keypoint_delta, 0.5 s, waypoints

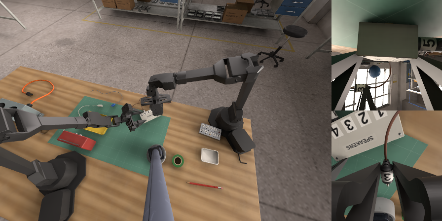R -50 553 310, 1 99 -15, 98 2 17, 14. L -140 612 305, 76 51 40, -46 -1 89, 56. Camera 649, 0 87 49, 100 0 0

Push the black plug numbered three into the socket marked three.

R432509559534501495510499505 L500500500504500491495500509
